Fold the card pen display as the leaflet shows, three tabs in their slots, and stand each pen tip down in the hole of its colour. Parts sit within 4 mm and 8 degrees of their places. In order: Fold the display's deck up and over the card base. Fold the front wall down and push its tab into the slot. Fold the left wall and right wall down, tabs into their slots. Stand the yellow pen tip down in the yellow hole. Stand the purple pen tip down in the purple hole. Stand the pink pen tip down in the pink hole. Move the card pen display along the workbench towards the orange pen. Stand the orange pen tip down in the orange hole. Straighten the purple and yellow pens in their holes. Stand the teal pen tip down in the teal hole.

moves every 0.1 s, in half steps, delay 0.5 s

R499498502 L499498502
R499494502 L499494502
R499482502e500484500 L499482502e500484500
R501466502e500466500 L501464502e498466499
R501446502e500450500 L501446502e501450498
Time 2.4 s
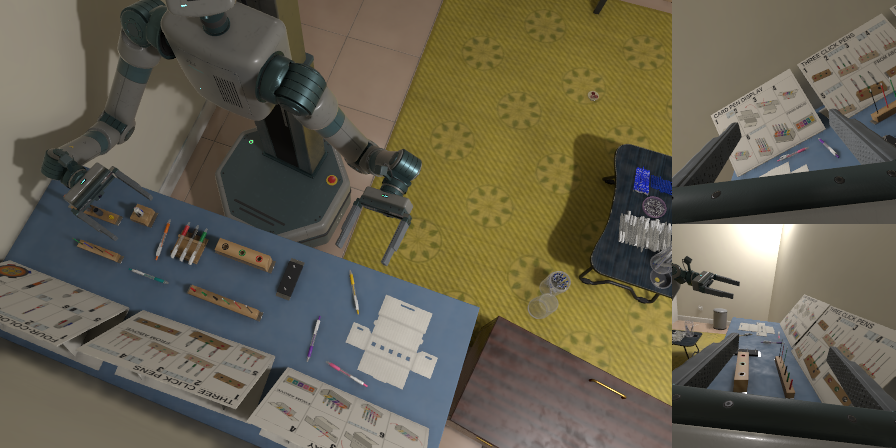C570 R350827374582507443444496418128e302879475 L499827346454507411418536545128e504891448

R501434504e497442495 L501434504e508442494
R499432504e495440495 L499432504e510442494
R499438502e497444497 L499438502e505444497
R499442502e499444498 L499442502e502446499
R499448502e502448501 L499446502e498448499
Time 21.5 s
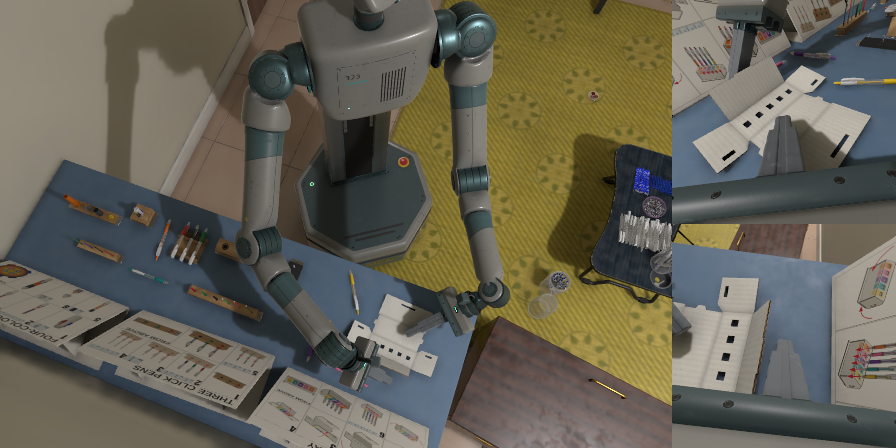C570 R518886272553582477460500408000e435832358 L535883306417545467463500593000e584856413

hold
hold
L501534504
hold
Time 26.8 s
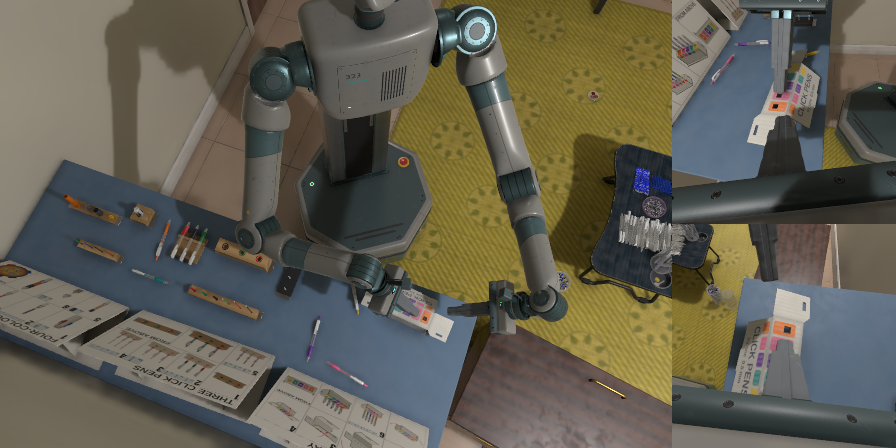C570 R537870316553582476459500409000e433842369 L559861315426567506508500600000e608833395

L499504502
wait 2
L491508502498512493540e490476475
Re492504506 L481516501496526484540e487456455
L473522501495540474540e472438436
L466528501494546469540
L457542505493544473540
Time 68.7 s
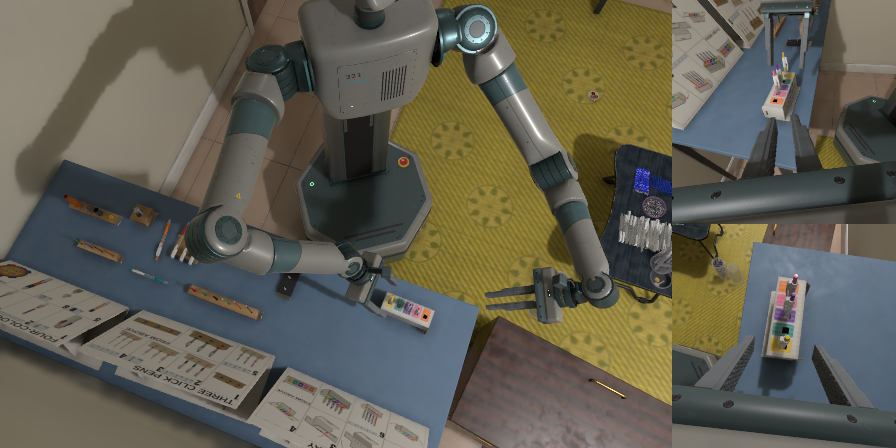C570 R520868325543588481460500408084e430752337 L581846319418558503503500600020e629823401

R522546494e486572506
R516530496e486550506
Re484530506
hold
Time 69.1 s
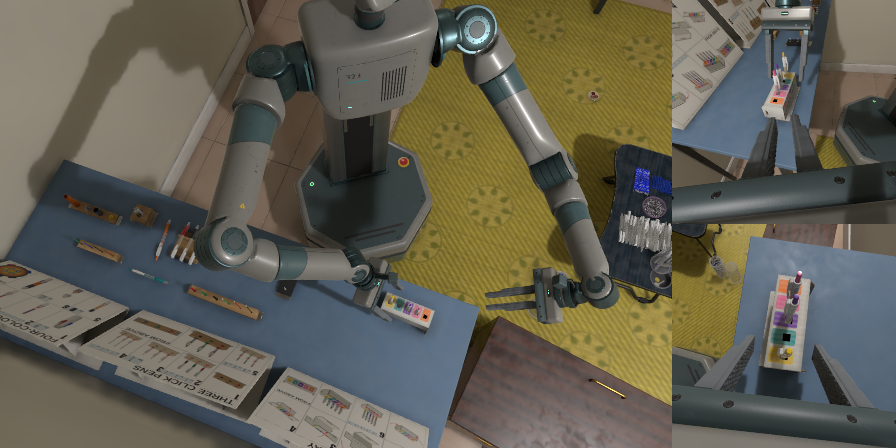C570 R524877323543588482461500408084e431766336 L581846319418558503503500600020e629823401

R501502502
hold
hold
R501502502500500500465
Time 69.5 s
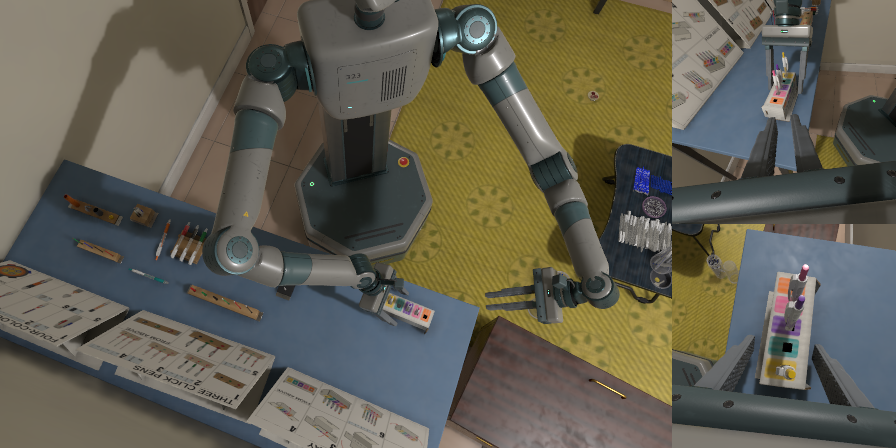C570 R528884322543588482461500408084e431775336 L581846319418558503503500600020e629823401

hold
hold
hold
R501488502
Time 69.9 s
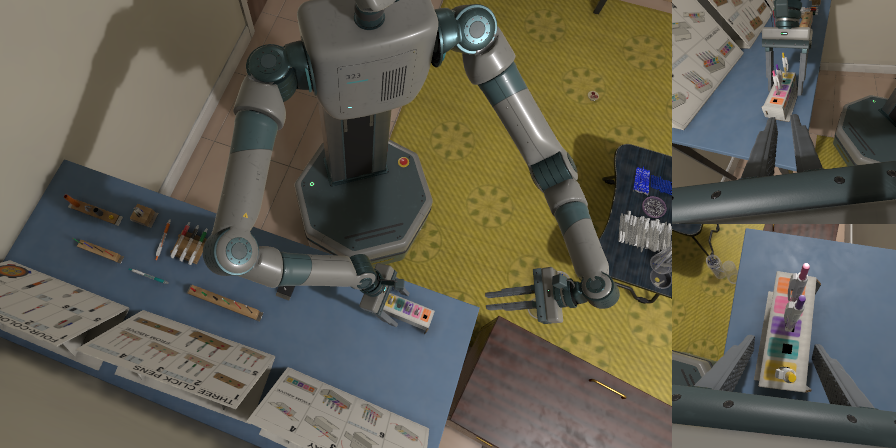C570 R528884322543588481460500408084e431776336 L581846319418558503503500600020e629823401

R501466502500500500495
R501430502e479442501
R503394505e479412501 Le491498489
R503368503e480390505
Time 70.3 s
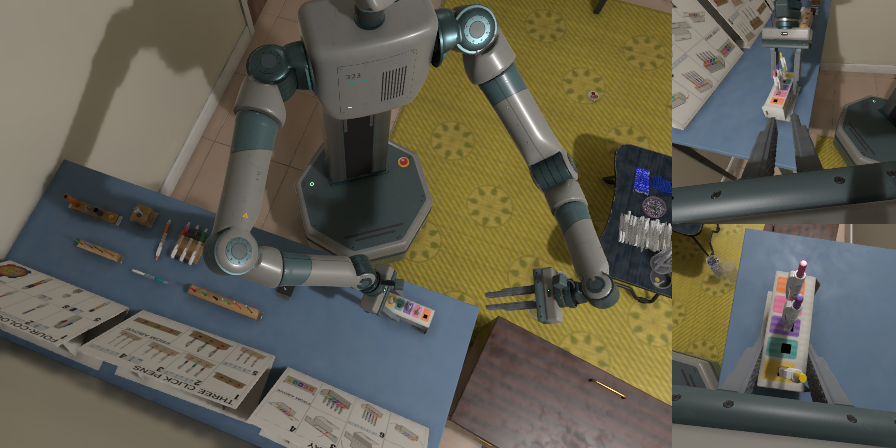C570 R528884322543588481460500408053e431776336 L581846319418558503503500600020e629823401

R503354505e478380511
R503364505
R501386504
R501422504
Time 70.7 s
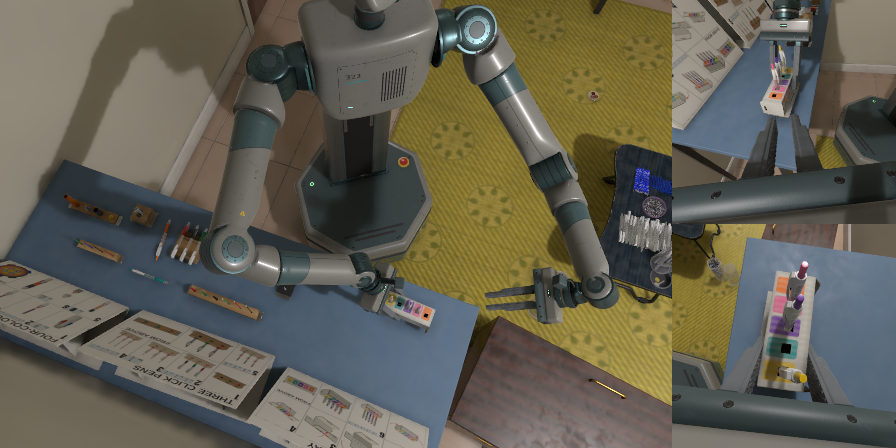C570 R528874322544588481460500408053e429768336 L581846319418558503503500600020e629824401

hold
R503484503
hold
hold
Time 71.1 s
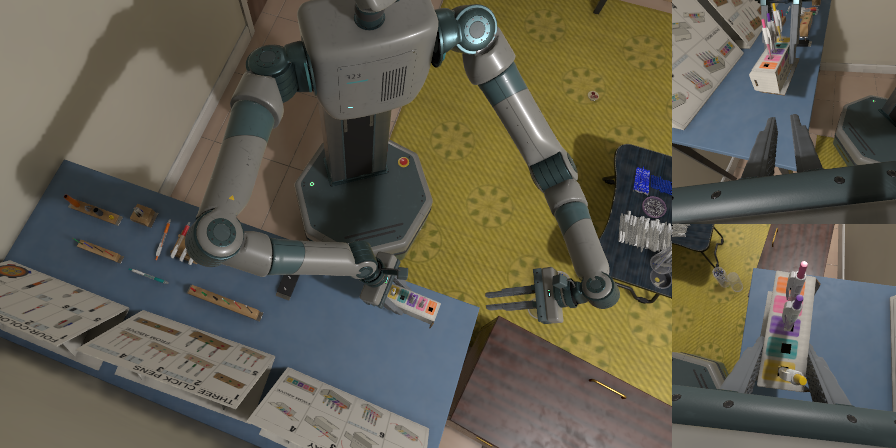C570 R528852322543588481460500408053e427750338 L581846319418558503503500600020e629823401

hold
hold
B497494495
B491484486
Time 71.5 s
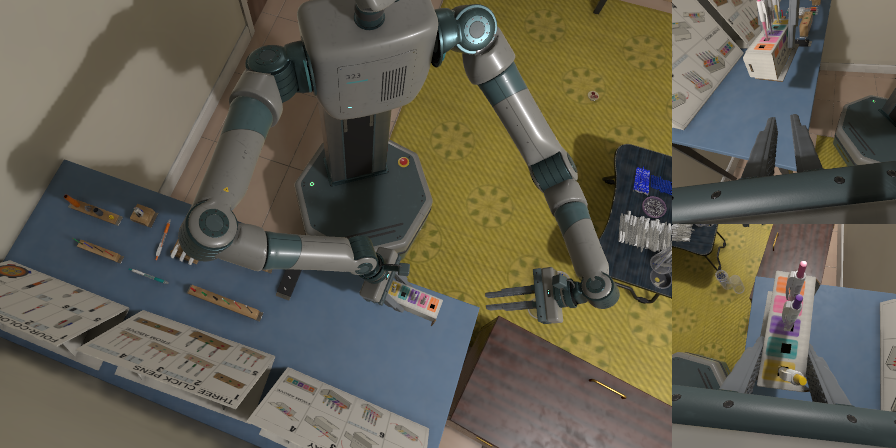C570 R528846322543588481460500408053e427746338 L581846319418558503503500600020e629823401

B485473476
R490498506 B479463467
B474454460
L499500504500500500500 B470449455
B468446452
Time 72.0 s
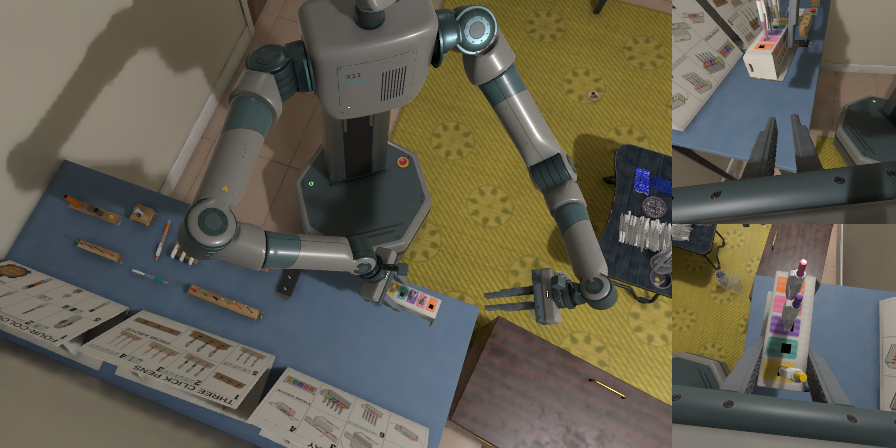C570 R523847322542589481459500409053e421746341 L576847318418557504505500600020e624823400

B468446451
B469447452
B472451455
L502506494 B476457461
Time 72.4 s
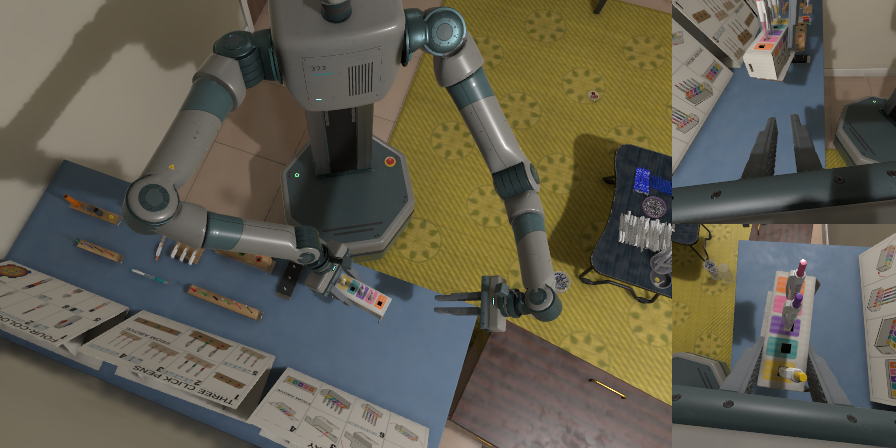C570 R484846328540588476449500414053e386746358 L536846318419558514517500599020e595823393

B481465469
B486476478
B492487488
R500494506499500502500
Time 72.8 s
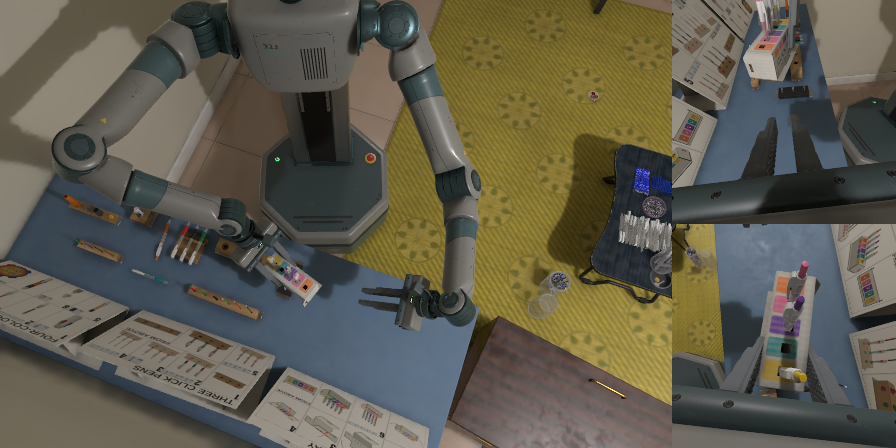C570 R439846342537588470437500422053e346746385 L489846324422558525531500595020e557823389

hold
hold
R499500502
hold
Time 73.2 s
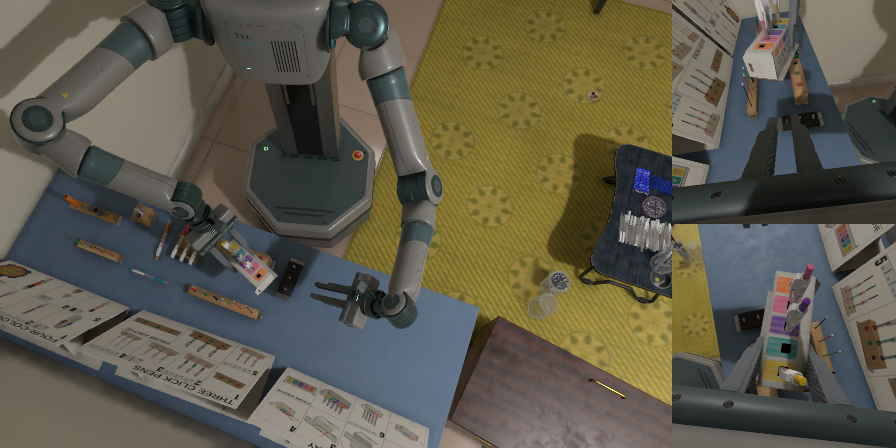C570 R418847349535588468432500427053e327746401 L467847329424557531537500593020e539823390

hold
hold
hold
hold
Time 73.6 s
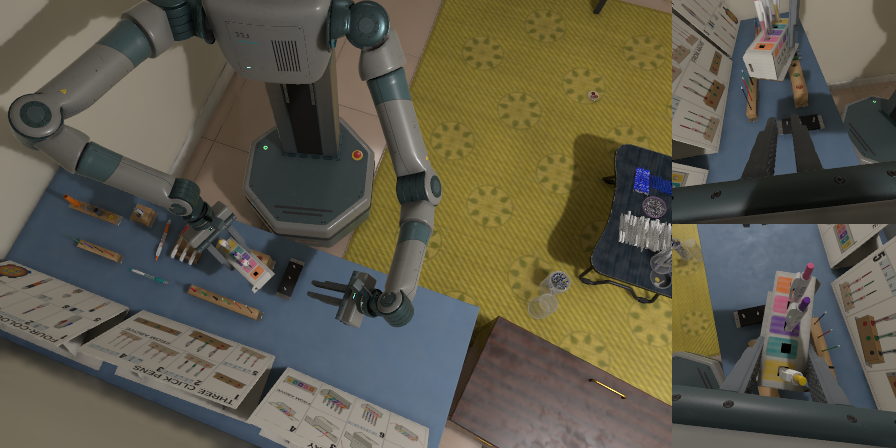C570 R418847350534589468432500427053e326746401 L467847329424557530537500593020e539824390

R484506500500490500500
R466516497500480500500e471522517
R441532494500466500500e455538527
R429544495501458498500
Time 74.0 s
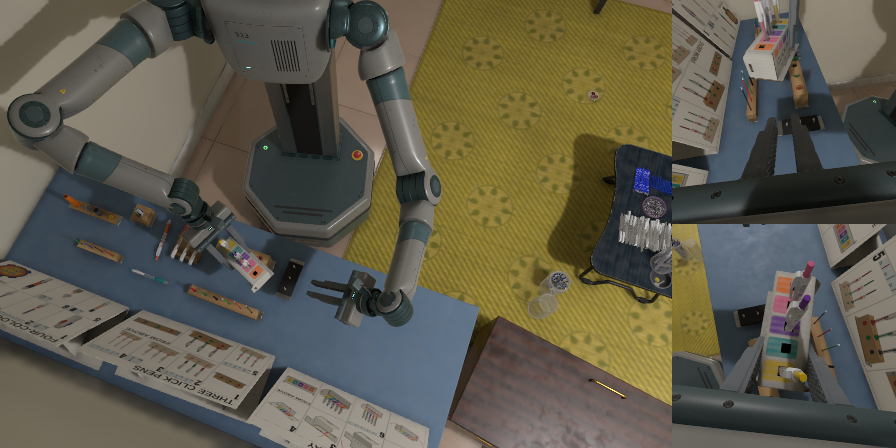C570 R418847350534588468432500427053e326746401 L467847329424557530537500593020e539824390

R425558494501456498500
R429568493499460498500
R445570495498468499500
R466560497498478499500
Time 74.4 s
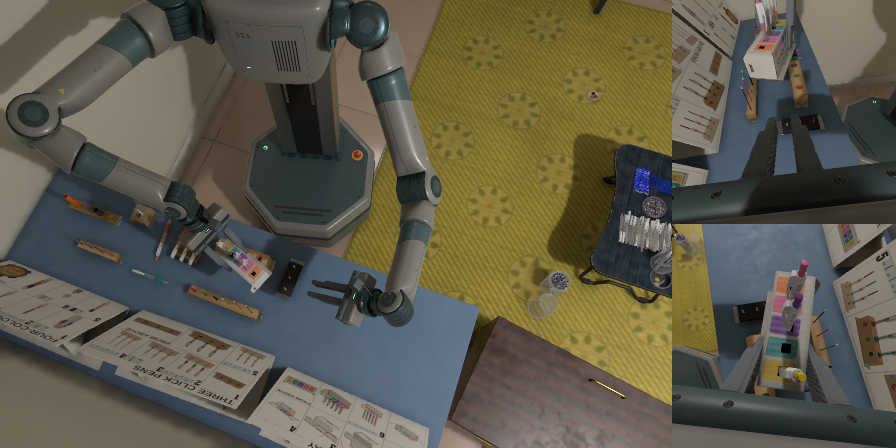C570 R414849349536589472439500421053e323748403 L467847329424557530537500593020e539824390

R482540499
R493520502
hold
hold
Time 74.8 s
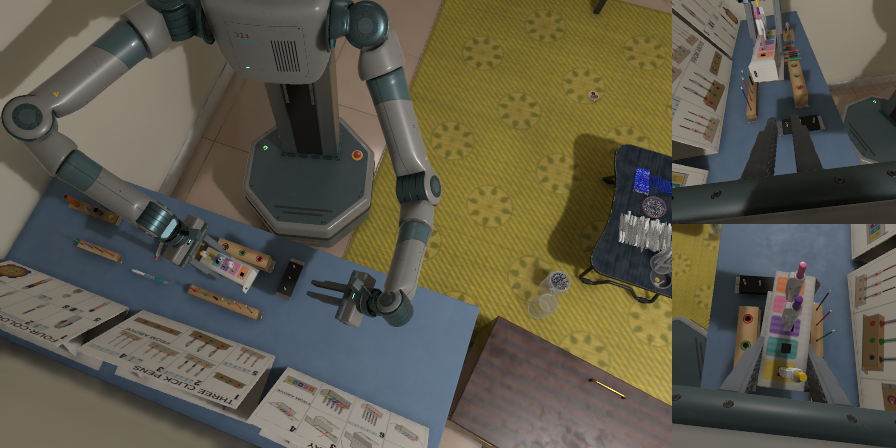C570 R402860348543588481459501409053e315758408 L467847329424557530537500593020e539824390

hold
hold
hold
hold
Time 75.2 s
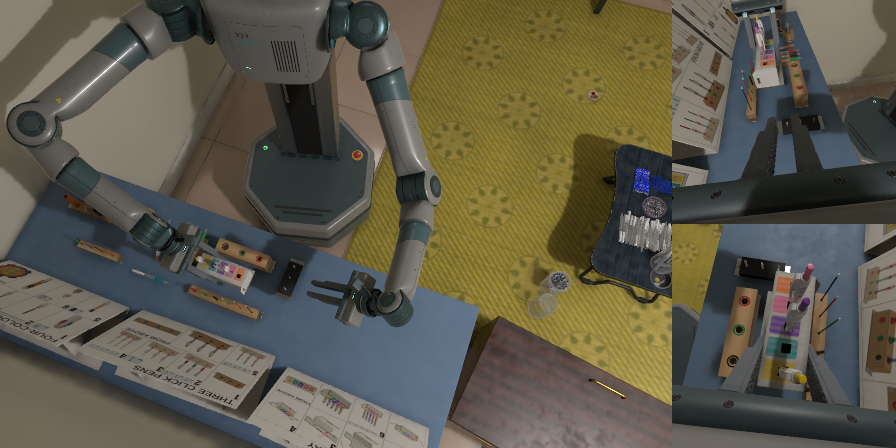C570 R400865347544588483463500407053e315763409 L467847329424557530537500593020e539824390

R499496502
hold
hold
hold
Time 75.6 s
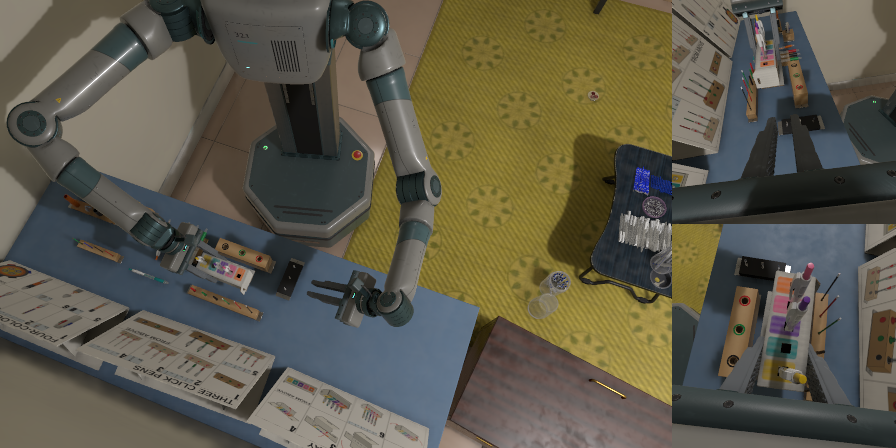C570 R400865347544588483464500407053e315763409 L467847329424557530537500593020e539824390

R499516502
R499536502
R501558504
R501566502e519542484
R499570502
R499566502
R499554504
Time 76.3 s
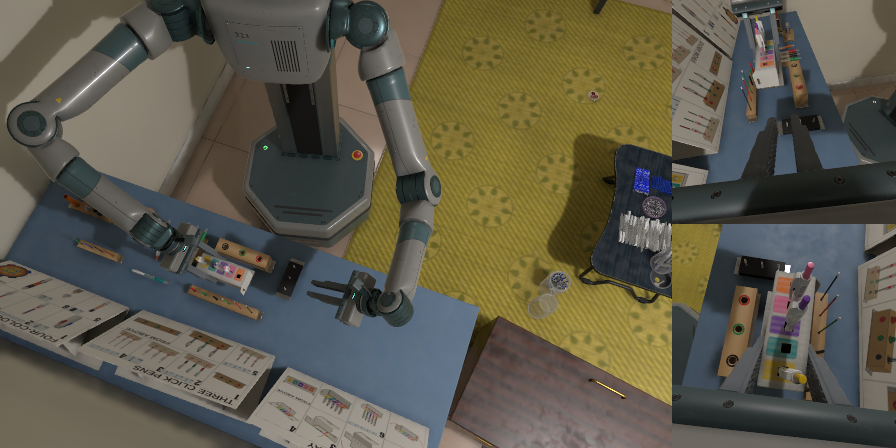C570 R399867347544588483464500407053e315764408 L467847329424557530537500593020e539824390

R501538502
R499520502
hold
hold
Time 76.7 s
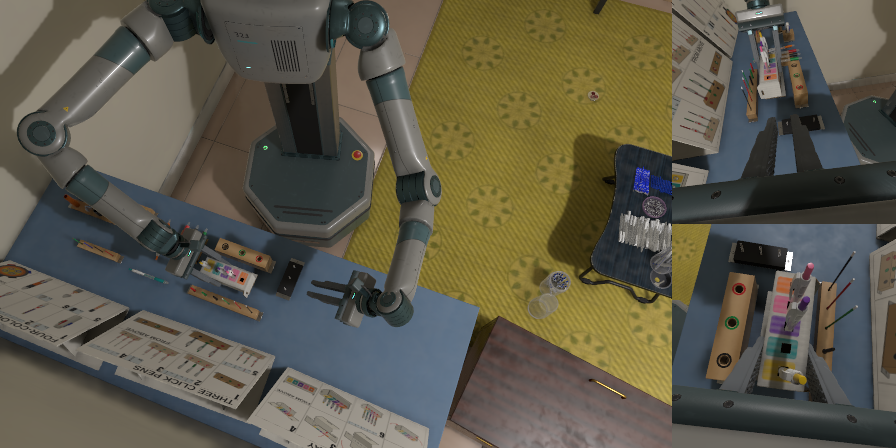C570 R399879347544588483464501407053e317771406 L467847329424557530537500593020e539823390

hold
R499500504499500502515
hold
hold
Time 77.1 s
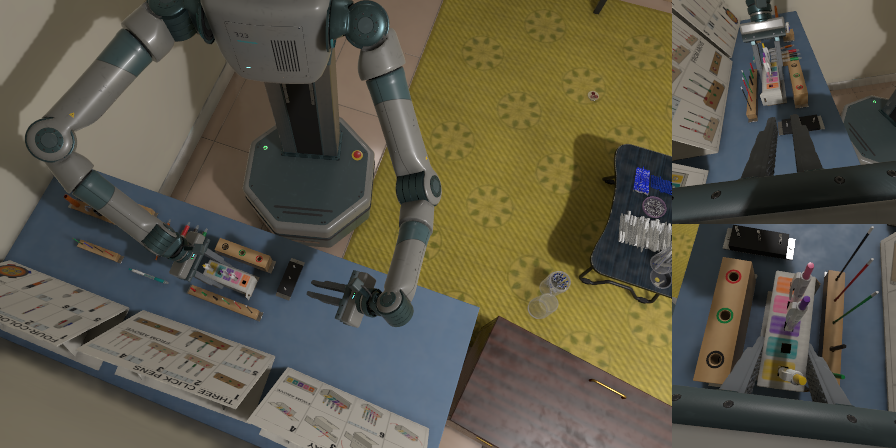C570 R399884347544588483464500407053e318775406 L467847329424557530537500593020e539823390

hold
R496486505
R487466509
R474444512
R467430516
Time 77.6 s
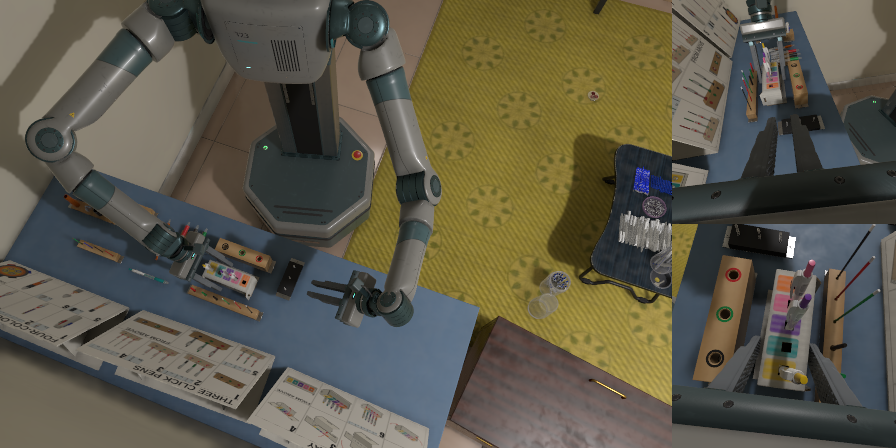C570 R399884347544588483464500407068e318774406 L467847329424557530537500593020e539823390

R464424517
R462422517e464458534
R462420519e465458536
R462420519e464458540
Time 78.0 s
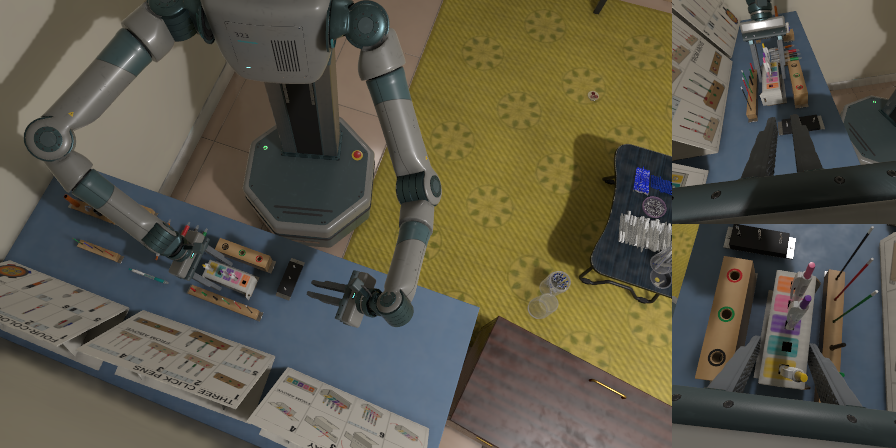C570 R398881348544588483463500407068e316772408 L467847329424557530537500593020e539823390

R462420519501494498500e466464540
R459422522501486498500e465474544
R454432525499470496500e462504548
R448450531500450492500e465530544
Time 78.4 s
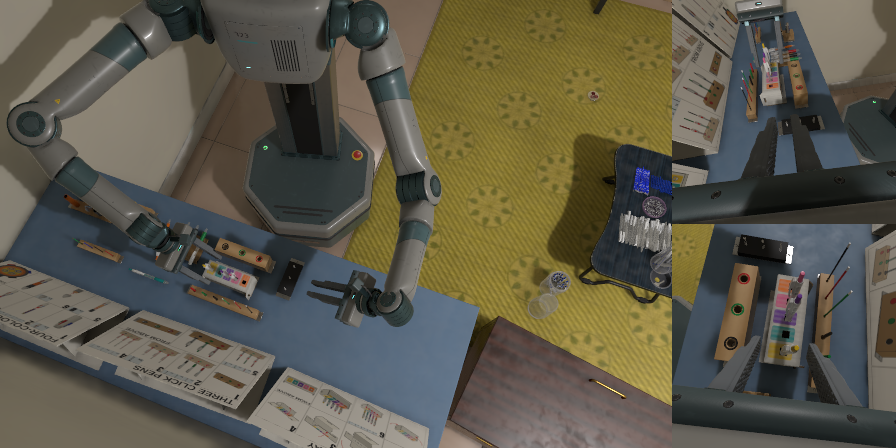C570 R392869350544588482463499407068e309764414 L467847329424557530537500593020e539823390

R442472536501432490500
R439492541500420485500
R438506543500412484500
R438516543503410482500
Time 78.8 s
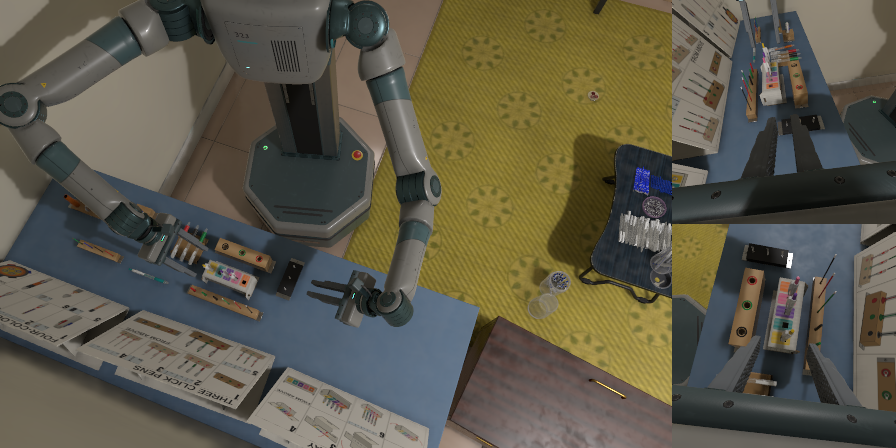C570 R385856353545588484468499405068e302759422 L467847329424557530537500593020e539824390

R436526543504408485500
R436534543506408485500
R432542544509408488500e566542427
R432548544511408489500e578542420
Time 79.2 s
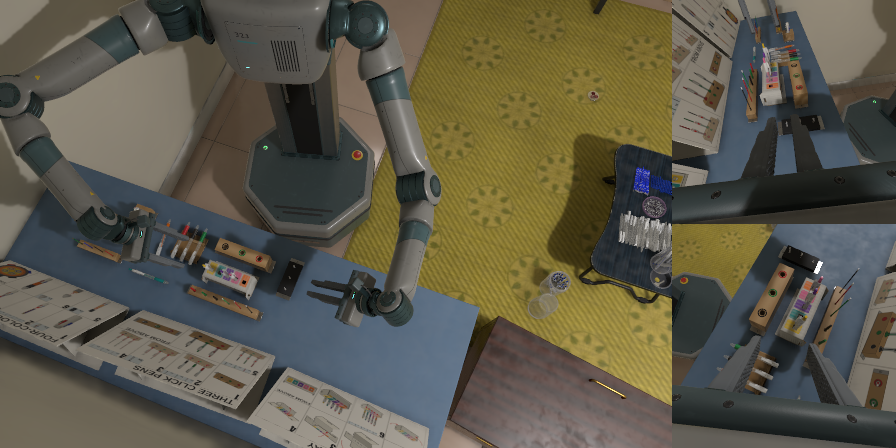C570 R374852359553584506511500401068e299767426 L467847329424557530537500593020e539824390

R429554541513410491500
R429562539512410493500
R432568535511418497500
R445566528511432499500
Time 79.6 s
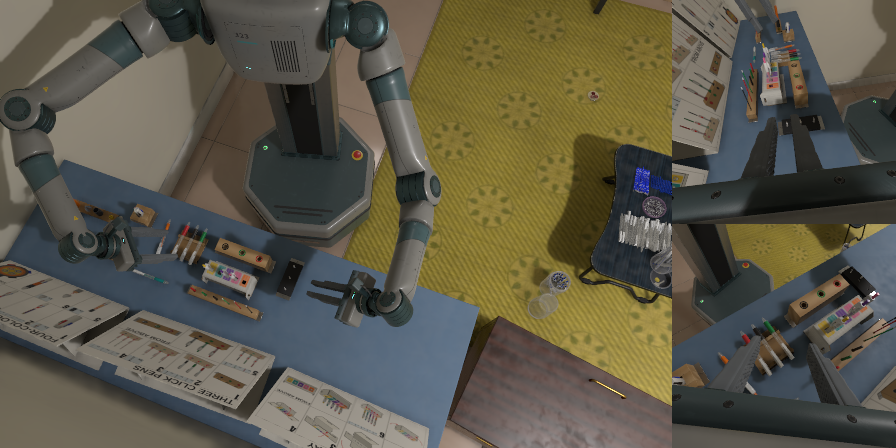C570 R364856365551579532554499416068e305775419 L467847329424557530537500593020e539824390

R457554519508452502500
R476534512503472503500
hold
hold
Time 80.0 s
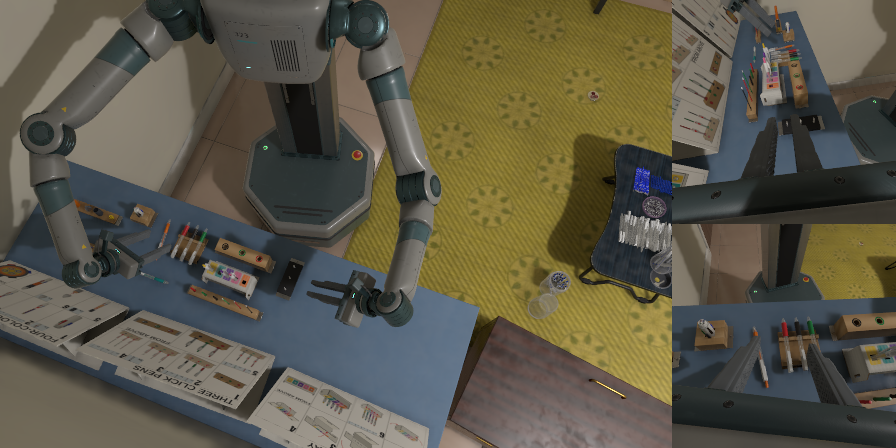C570 R352866371533573560588499453068e318782408 L467847329424557530537500593020e539823390

hold
hold
R505518505500500500462
R511534507500502500500
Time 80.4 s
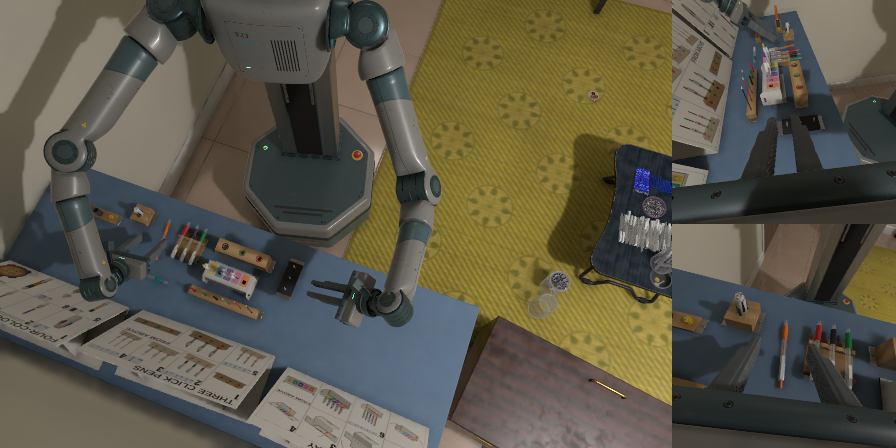C570 R346874374516570569597499477068e324787404 L467847329424557530537500593020e539823390

R514552510
R514554510
R510550509
R505540505
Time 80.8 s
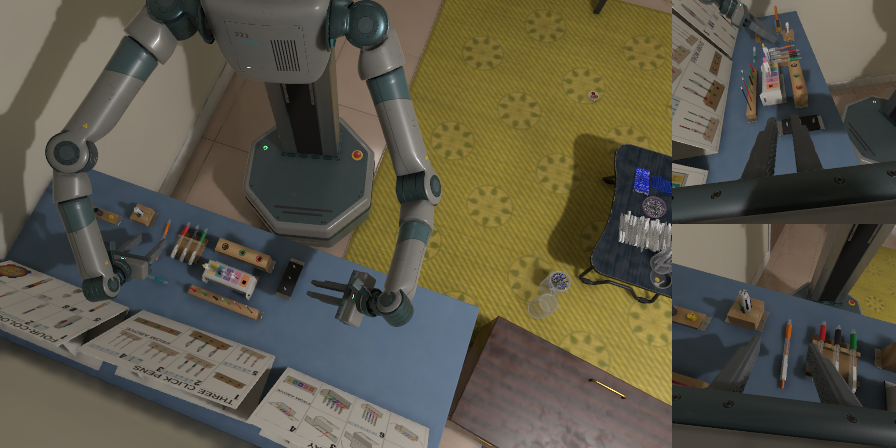C570 R346875374515571569598500479050e325787403 L467847329424557530537500593020e539823390

R501524502
R501512502
hold
hold
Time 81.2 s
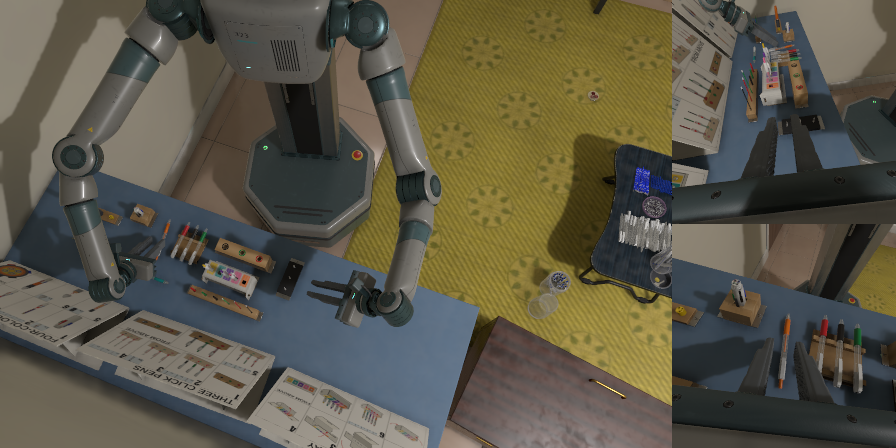C570 R348883376516570569598500478030e328793403 L467847329424557530537500593020e539823390

hold
R501502502500500500471
hold
hold
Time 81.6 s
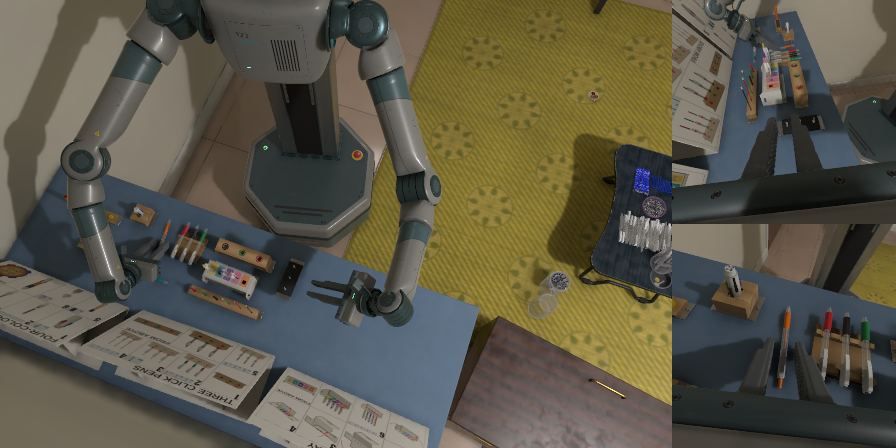C570 R348887376516570569597500478030e329796403 L467847329424557530537500593020e539823390

hold
R501498504
R503478503496500501500
R510450501493502502500
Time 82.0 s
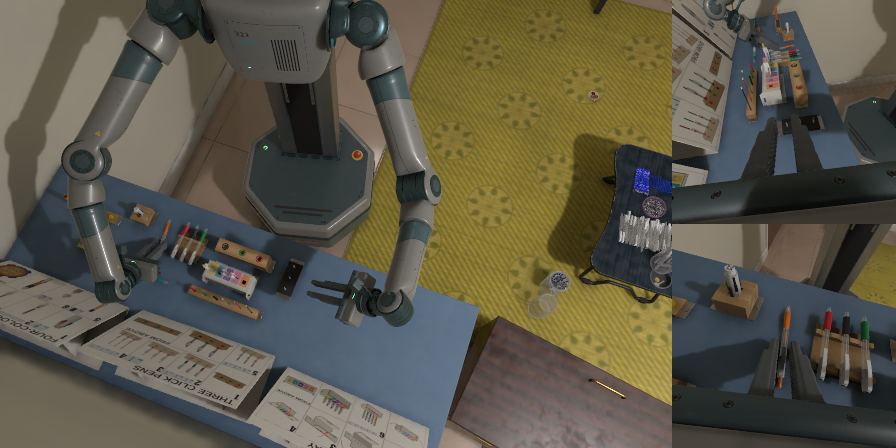C570 R348887376516570569597500478010e330796403 L467847329424557530537500593020e539823390

R528418495482502503500e446424514
R546400490474504505500
R568394487462504508500
R585394484454506510500
R601398480444506514500
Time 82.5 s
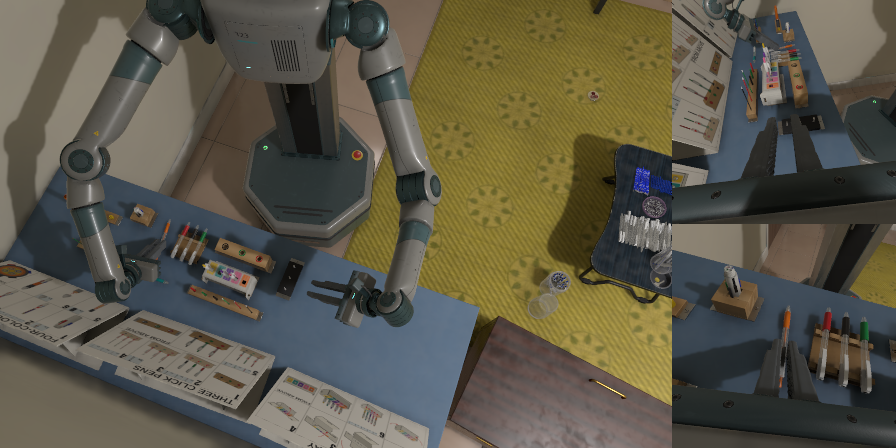C570 R348884375515572568597500478009e327793404 L467847329424557530537500593020e539823390

R615402475438506516500
R626408470431506518500e495412503 Le495498496
R634414466426508519500e519416482
R637422461422508520500
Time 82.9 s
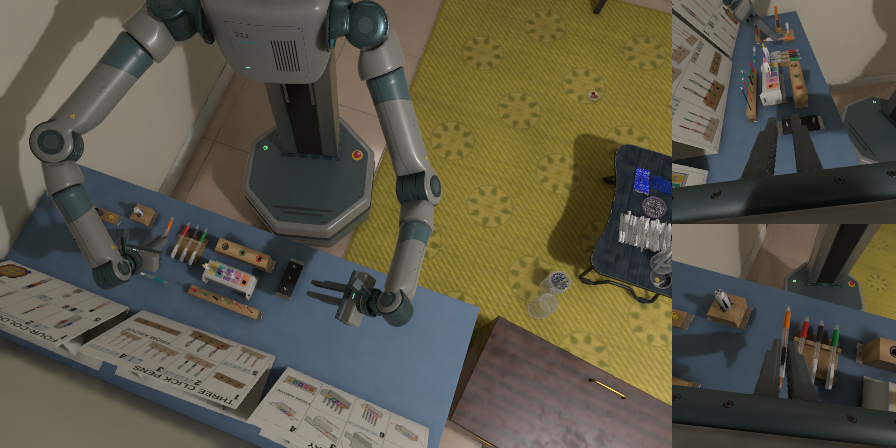C570 R358868373512584553597501476009e316776409 L467847329424557530537500593020e539823390

R641430454418508521500
R641442445416506525500
R640456437414506526500
R631478424418506527500
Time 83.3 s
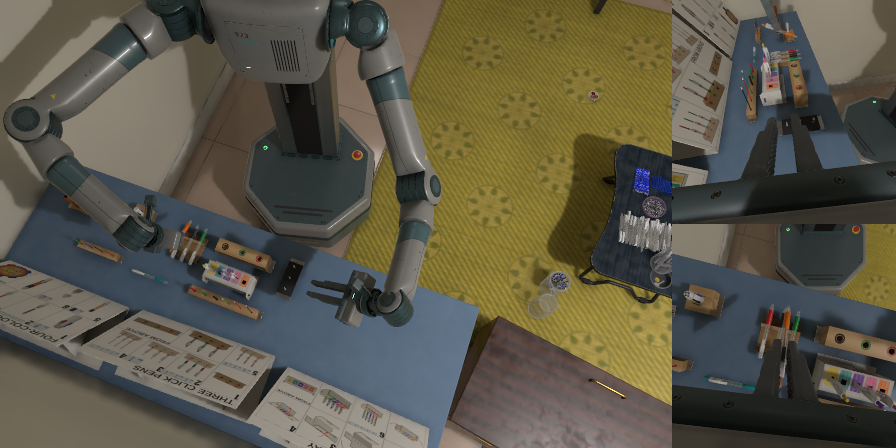C570 R377853368503599517596502472009e313761410 L467847329424557530537500593020e539823390

R616506409421506524500
R589528410435506519500
R554540424453504514500
R522534448473502509500
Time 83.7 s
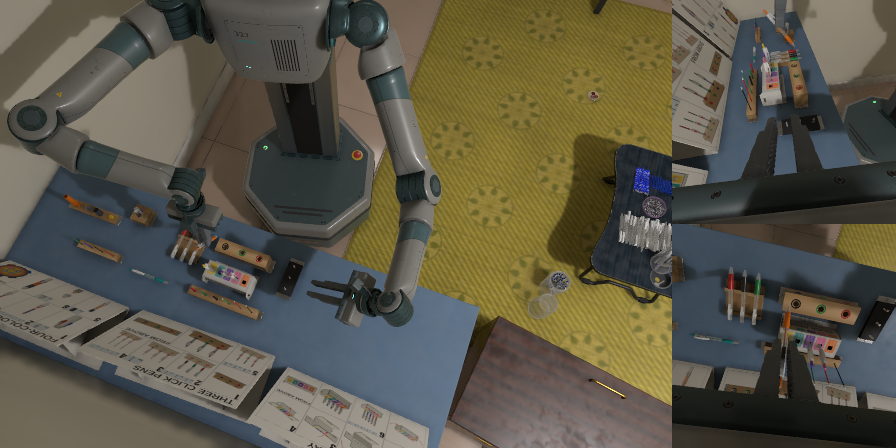C570 R400844360488595471595502468009e329753398 L467847329424557530537500593020e538823390

R503522474
hold
R496502499
hold
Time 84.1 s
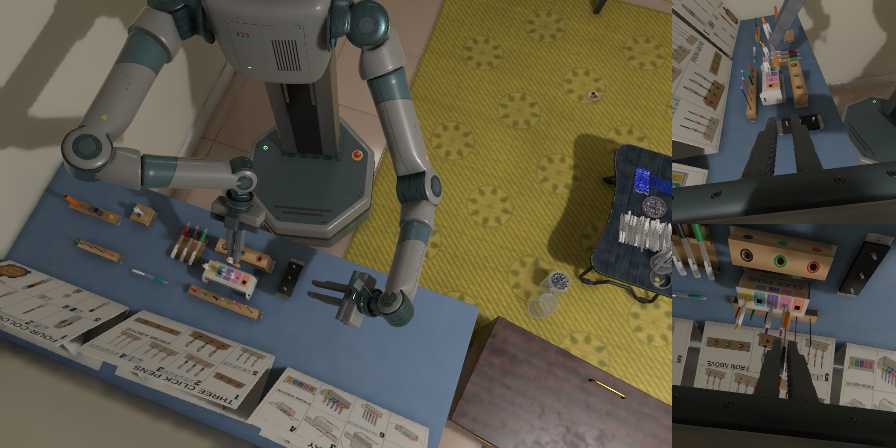C570 R417847344475573436593500464009e356760385 L467847329424557530537500593020e538823390

hold
hold
hold
R496500501
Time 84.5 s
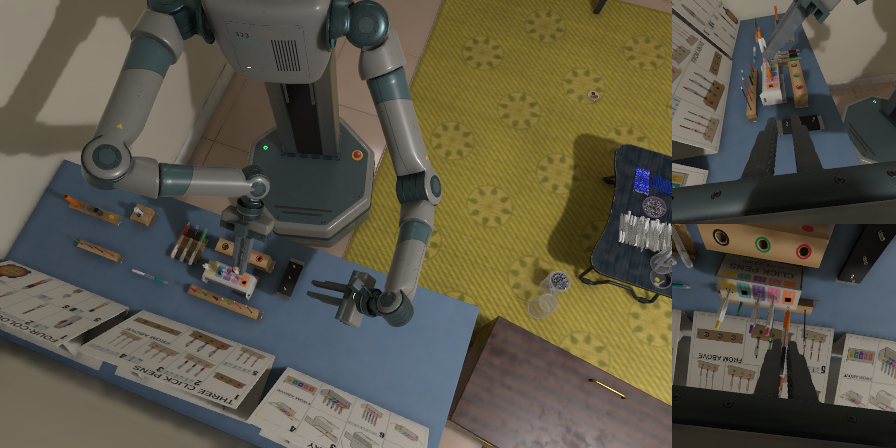C570 R417849342474571434593500464009e359763384 L467847329424557530537500593020e539823390

hold
R496500501
R497498503
hold
hold
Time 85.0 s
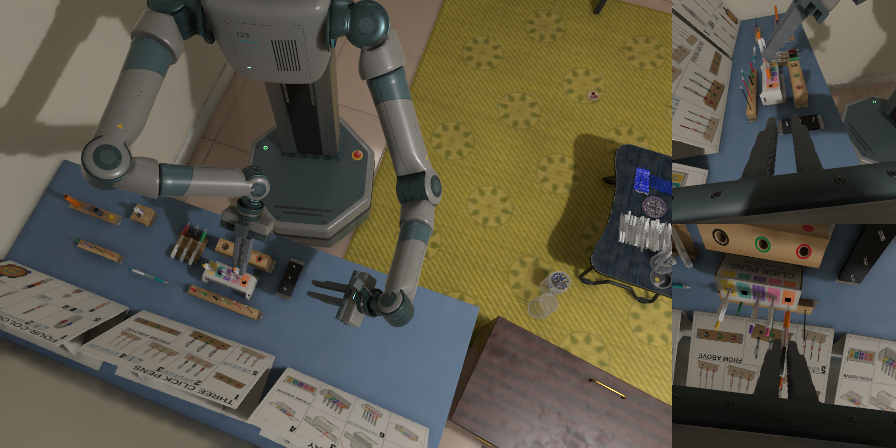C570 R417850342474571434593500464009e359763384 L467847329424557530537500593020e539823390

hold
R497510503
R496524505
R496538505
R497544503
R498558501
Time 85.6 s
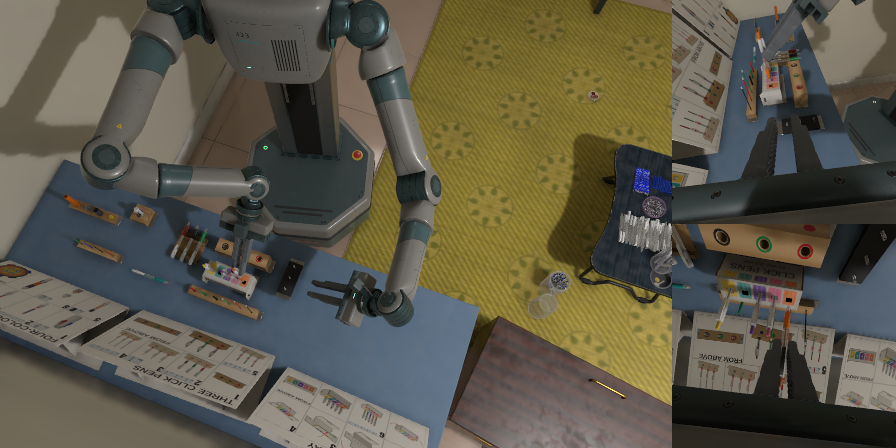C570 R417850342474571434593500464009e358763384 L467847329424557530537500593020e539823390

R498568501
R499568504
R499554504
R499534504
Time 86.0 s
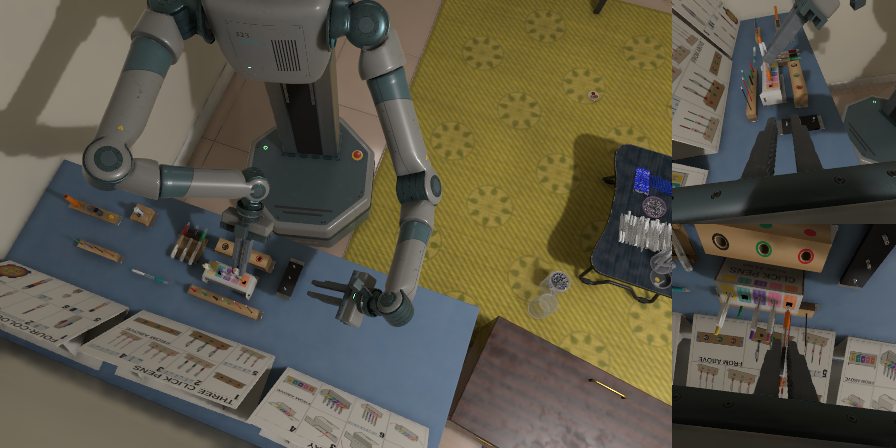C570 R416854342474571434593500464009e359767384 L467847329424557530537500593020e539823390

hold
hold
hold
R498498501
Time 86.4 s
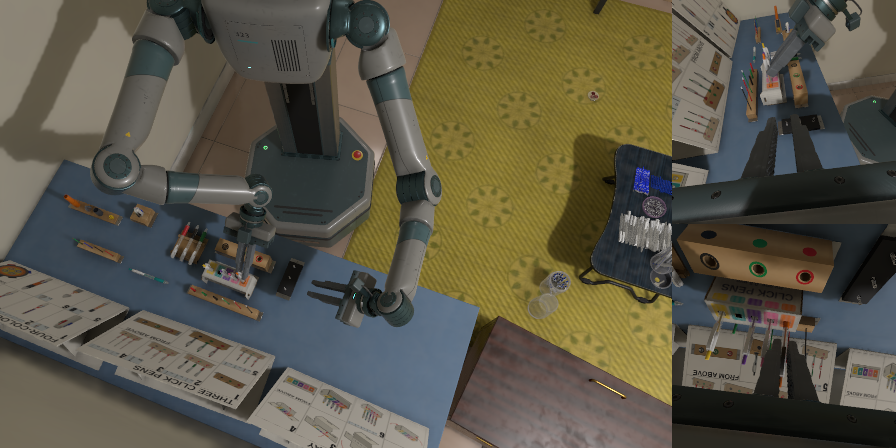C570 R416865342474571434593501464009e361775384 L467847329424557530537500593020e539823390

hold
R498498501498500499510
R499498502498500499504
hold
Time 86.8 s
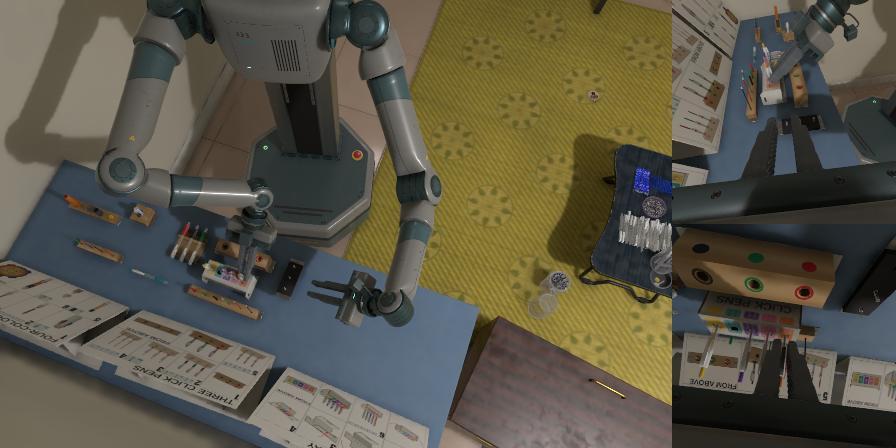C570 R416868342474571434593500464009e361776384 L467847329424557530537500593020e539823390

hold
R502490509
R506476522
R505462535
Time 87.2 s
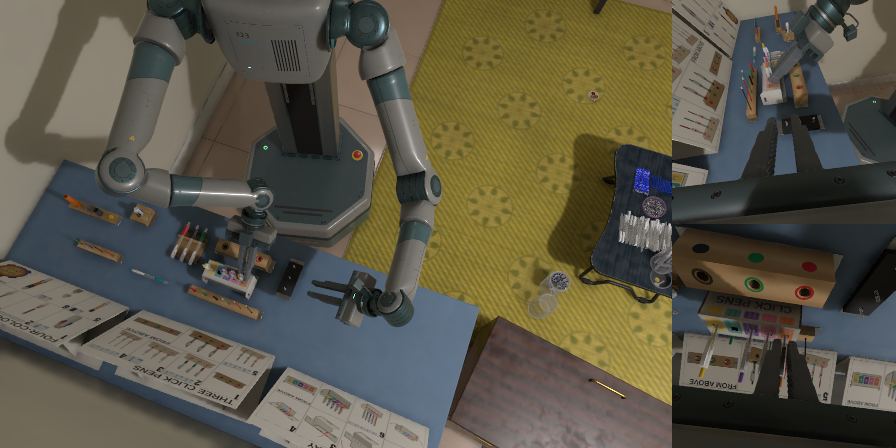C570 R416868342474571434593500464019e361777384 L467847329424557530537500593020e539823390

R500456546e497468497
R488458544500502500500e485472500
R474464541e478478504
R471476529e476484506
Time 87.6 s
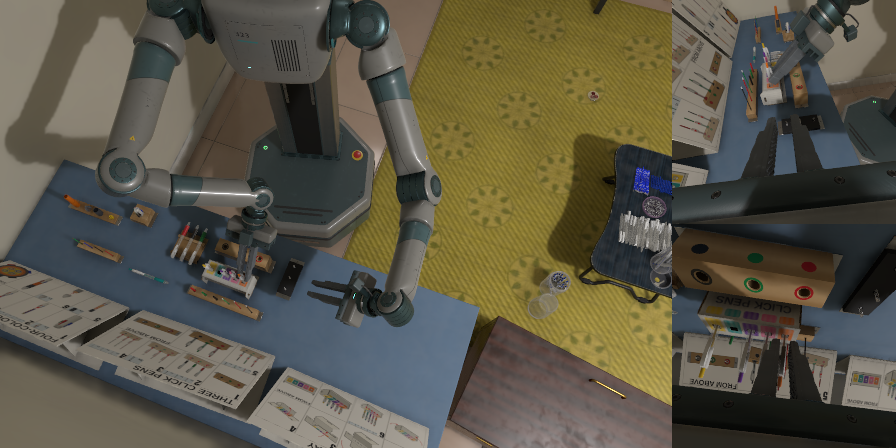C570 R417868343474570434593500464013e361776384 L467847329424557530537500593020e539823390

R479486517
hold
hold
hold
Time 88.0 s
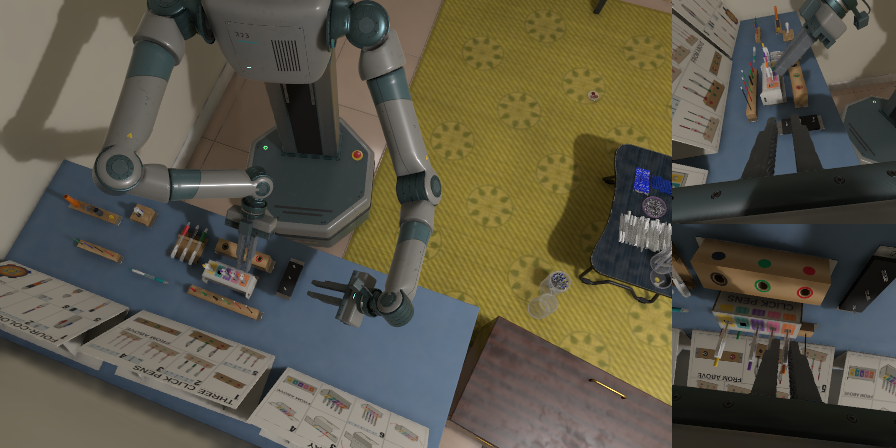C570 R416861349475570434593500464013e359772384 L467847329424557530537500593020e539824390

hold
hold
hold
hold
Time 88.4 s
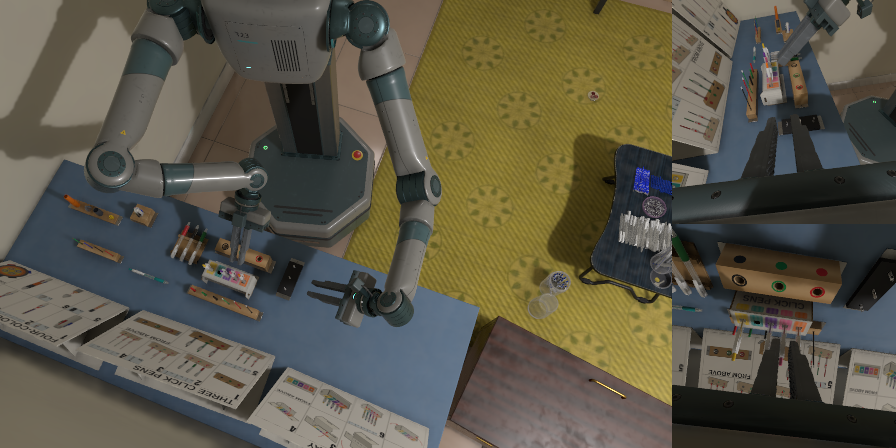C570 R413859352474570434593500463013e357770385 L467847329424557530537500593020e539823390

hold
R478498504511500497500
R459498505519500493500
R451506499521500491500
R461518491515498492500
R474526482
R483530479
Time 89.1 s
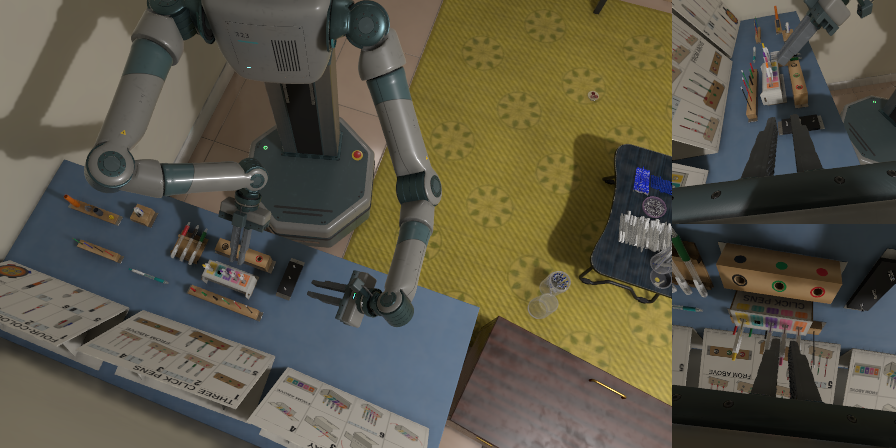C570 R413859352474571434593500463013e357770385 L467847329424557530537500593020e539823390

R487532478502500501500
R489530480
R493520488
hold
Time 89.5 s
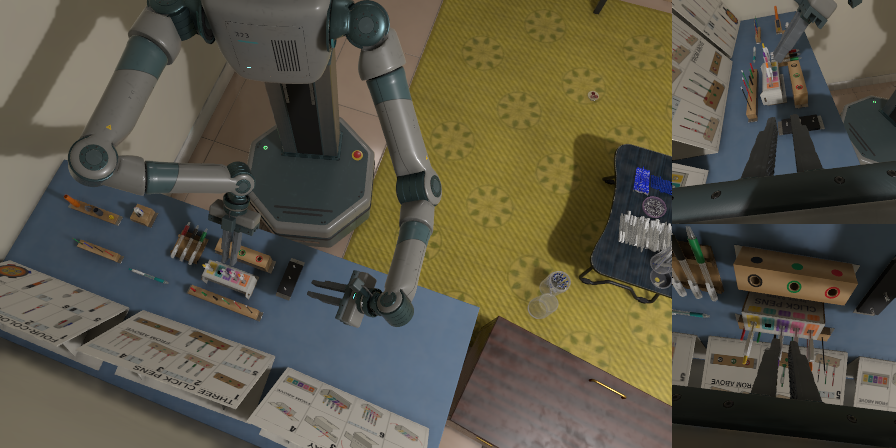C570 R406860351477578442593500464013e347768388 L467847329424557530537500593020e539823390

hold
hold
R499498502500500500487
hold
